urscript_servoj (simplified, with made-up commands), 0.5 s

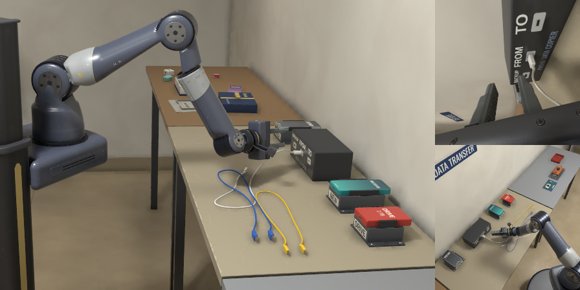R joints 64 70 78 122 64 106, 487 -488 111, 96 -24 -12, -16 -15 -97, 32. Torso joints 535. Base. Camera -1223 -1277 696, 82 48 -31, 52 -85 5
servoj([1.1163, 1.2250, 1.3653, 2.1367, 1.1161, 1.8415])
rq_move(181)
set_torso([0.535])
set_base([0.000, 0.000, 0.0000])

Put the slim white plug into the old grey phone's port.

servoj([1.2196, 1.1106, 1.4083, 1.5640, 1.0427, 1.2818])
rq_move(159)
set_base([0.000, 0.000, -0.0001])
